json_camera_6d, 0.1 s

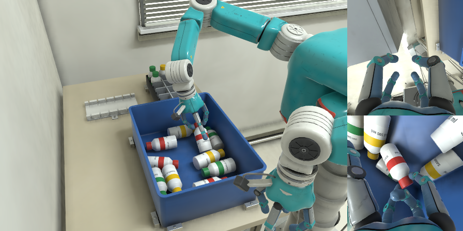R 84 27 971, 32 75 58, -20 -55 81, 71, tips 0 -102 103, 20 0 127, 0 -17 79, -18 0 126. L 207 200 550, 2 80 60, -72 -40 57, 43, tips 0 28 123, 28 0 123, 0 -28 123, -28 0 123. Base. Camera 693, -1 -80 -60
{"right": {"position": [0.084, 0.027, 0.971], "rotation": [-0.927, 0.373, 0.021, -0.201, -0.546, 0.813], "gripper": 0.071, "thumb": [0.000, -0.102, 0.103], "index": [0.020, 0.000, 0.127], "middle": [0.000, -0.017, 0.079], "ring": [-0.018, 0.000, 0.126]}, "left": {"position": [0.207, 0.200, 0.550], "rotation": [-0.694, 0.446, -0.565, -0.719, -0.403, 0.565], "gripper": 0.043, "thumb": [0.000, 0.028, 0.123], "index": [0.028, 0.000, 0.123], "middle": [0.000, -0.028, 0.123], "ring": [-0.028, 0.000, 0.123]}, "base": [0.000, 0.000, 0.000]}

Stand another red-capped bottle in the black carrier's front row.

{"right": {"position": [0.086, 0.022, 0.961], "rotation": [-0.945, 0.322, -0.061, -0.240, -0.551, 0.799], "gripper": 0.072, "thumb": [0.000, -0.102, 0.103], "index": [0.013, 0.000, 0.125], "middle": [0.000, -0.017, 0.079], "ring": [-0.012, 0.000, 0.125]}, "left": {"position": [0.207, 0.200, 0.550], "rotation": [-0.694, 0.446, -0.565, -0.719, -0.404, 0.565], "gripper": 0.042, "thumb": [0.000, 0.028, 0.123], "index": [0.028, 0.000, 0.123], "middle": [0.000, -0.028, 0.123], "ring": [-0.028, 0.000, 0.123]}, "base": [0.000, 0.000, 0.000]}
